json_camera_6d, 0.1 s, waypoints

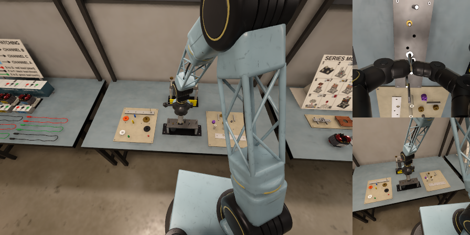R 27 1 933, -1 52 85, 5 -85 52, 0, tips 0 -13 157, 30 95 176, 0 9 159, -30 100 175. Base. Camera 1791, 0 -57 -82
{"arm": {"position": [0.027, 0.001, 0.933], "rotation": [-0.999, -0.046, 0.020, 0.049, -0.853, 0.519], "gripper": 0.000, "thumb": [0.000, -0.013, 0.157], "index": [0.030, 0.095, 0.176], "middle": [0.000, 0.009, 0.159], "ring": [-0.030, 0.100, 0.175]}, "base": [0.000, 0.000, 0.000]}

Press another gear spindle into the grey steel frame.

{"arm": {"position": [0.030, 0.009, 0.941], "rotation": [-0.999, -0.042, 0.025, 0.049, -0.854, 0.518], "gripper": 0.000, "thumb": [0.000, 0.003, 0.145], "index": [0.030, 0.095, 0.177], "middle": [0.000, -0.017, 0.141], "ring": [-0.030, 0.100, 0.175]}, "base": [0.000, 0.000, 0.000]}
